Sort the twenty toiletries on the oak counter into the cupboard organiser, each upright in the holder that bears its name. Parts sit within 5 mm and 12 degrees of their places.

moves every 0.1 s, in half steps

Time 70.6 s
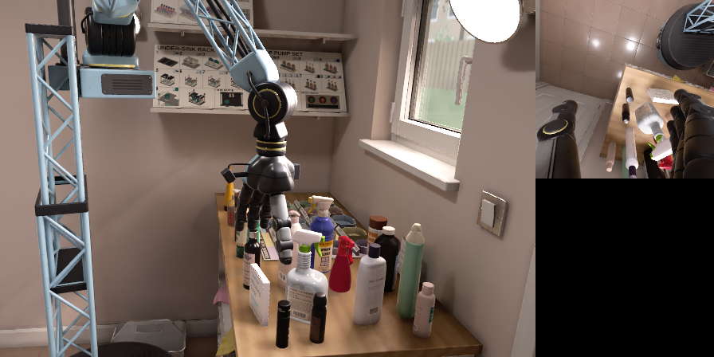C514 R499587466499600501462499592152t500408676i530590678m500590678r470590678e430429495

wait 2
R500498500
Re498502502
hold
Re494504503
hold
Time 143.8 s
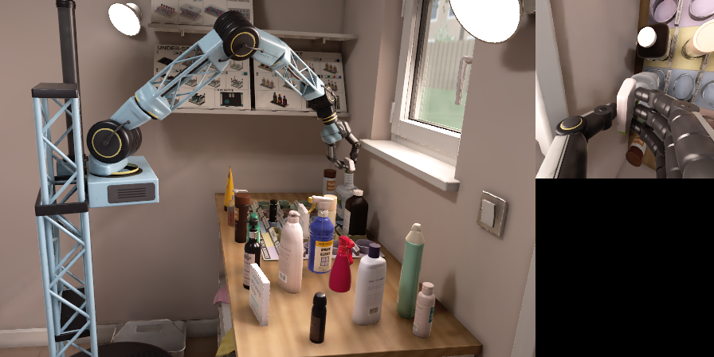C514 R580591674545589507412546486021t500481675i530524678m500525677r470518678e472480597

hold
hold
R500500500498500500500
R500504502497500505500
R500506502497500507500
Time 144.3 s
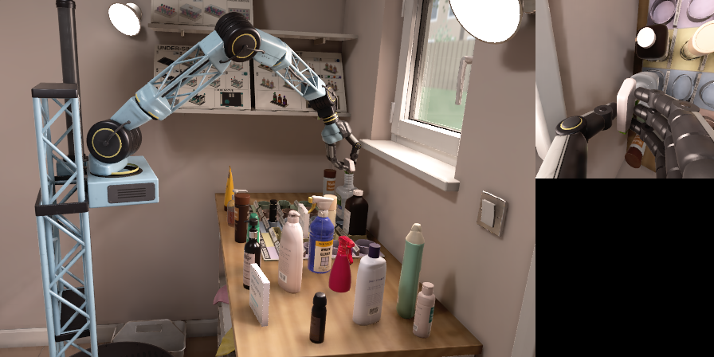C514 R580591674543590505411544486021t500481675i530524678m500525677r470518678e473481597

R500506502497500507500
R500506502497500505500
R501506504497498505500
R500512502
R500518500
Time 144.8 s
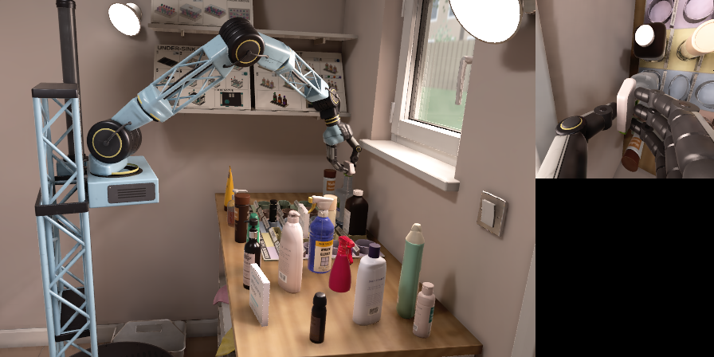C514 R580595675540592504410540484021t500481675i530524678m500525677r470518678e476485598

R498524498
R500526500
R500524498
R500518500
R498510500
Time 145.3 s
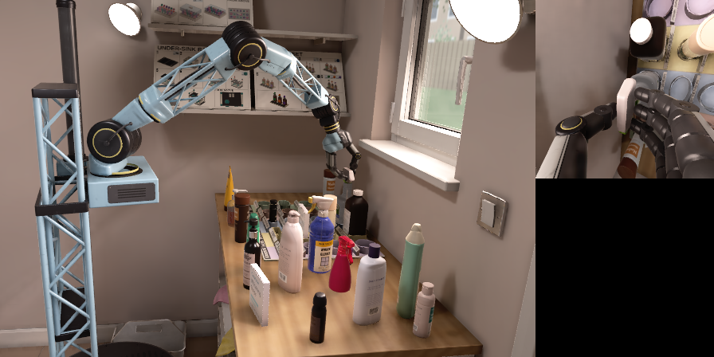C514 R580601675540592504410540484021t500481675i530523678m500525677r470518678e477487599

R498504500
hold
hold
R500500500t500508497i500494498m500496498r500492497
Rt500501500i500499500m500501500r500499500
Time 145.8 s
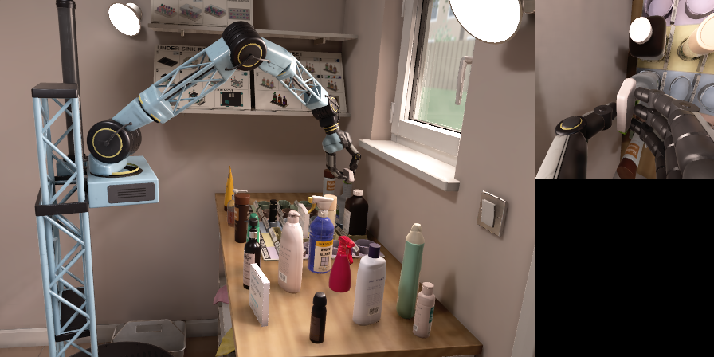C514 R580602675540592504410540484022t500480675i530524678m500525677r470518678e478487600

Rt500499500i500501500r500501500
hold
Rt500500499i500501499m500502500r500501499
Rt500499500i500501500m500502500
Rt500495500i500505500m500505500r500505500
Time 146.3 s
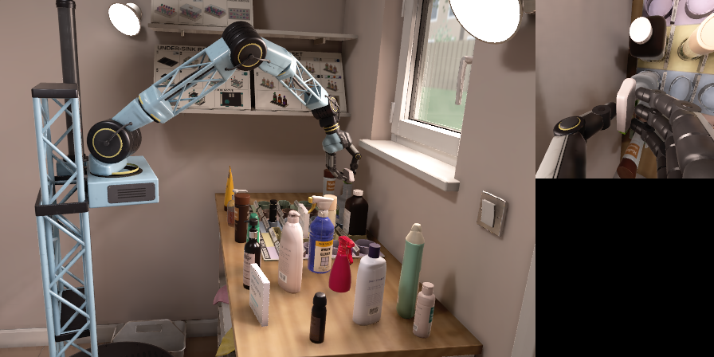C514 R580602675540592504410540484026t500478675i530526678m500527677r470520678e478487600

Rt500488500i500508500m500509500r500513500
Rt500483500i500511500m500512501r500515500
Rt500484500i500512500m500513501r500514500
R500498500t500487500i500512500m500513500r500512500
R498496498t500489500i500512500m500512500r500511500
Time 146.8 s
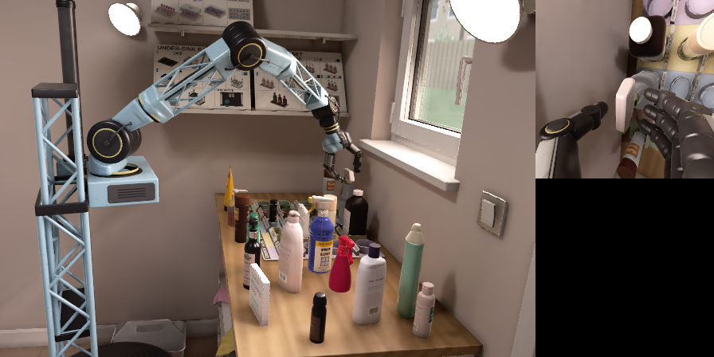C514 R580601675540592504410540484062t500459675i530541678m500544678r470539678e478487600

R491480497t500489500i500512500m500512500r500511500
R483462497500502500500t500488500i500512500m500512500r500512500
R472446491500504502500t500489500i500510500m500510500r500511500
R462440480500510502500i500506500m500506500
R451442454500520502500i500502500m500502500
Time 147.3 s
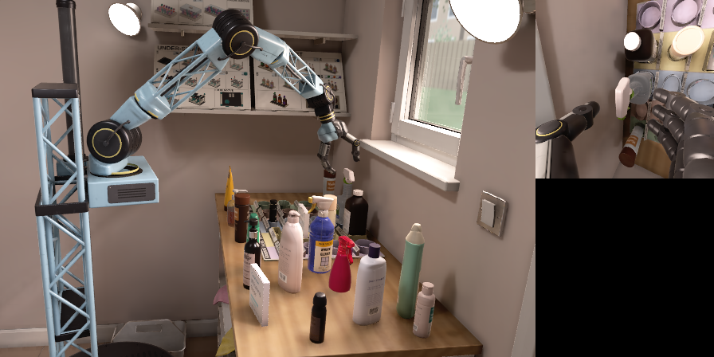C514 R573590671540592502409540489090t500445676i530555678m500558678r470554678e471479597

R441448429501528504500i500499500m500499500e442440469
R450458407501534506500m500498500
R466470396503538508500m500497500
R482480394503540508500m500497500
R493484392503540508500
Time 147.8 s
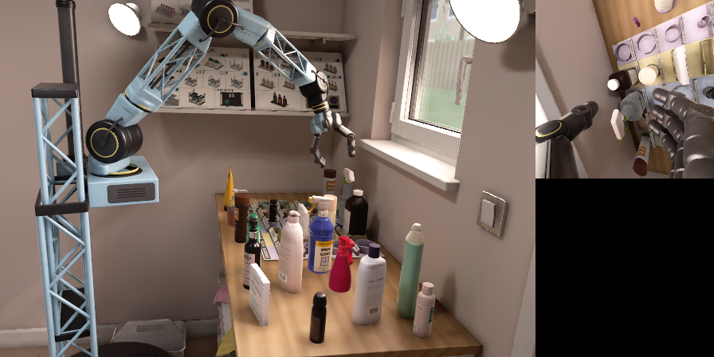C514 R563580645535593492409536521088t500444676i530554678m500555678r470554678e456466589

R502488392505540507500
R506490395505540507500
R507490401507540507500
R510492405507540507500
R512494405507538505500
